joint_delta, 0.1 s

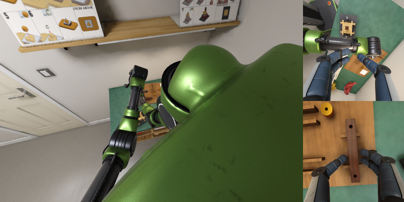R joints 24 16 62 -38 -50 -147, 505 -511 879, -24 -23 -94, -70 72 0, 34, tips 0 -26 146, 12 25 147, -12 25 147. L joints -63 49 64 -26 -82 -139, 434 -375 1202, -1 0 -100, 94 -33 -1, 16, tips 0 17 146, 12 -16 146, -12 -16 147. Torso joints 809. Base. Head -54 57. Camera 75 -60 1801, 32 -43 -84, -81 -59 0

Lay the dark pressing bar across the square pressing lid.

R500501497499502501498t500502500i500498500m500498500 L500500499500500500501t500499500i500500500m500500500 B500500500
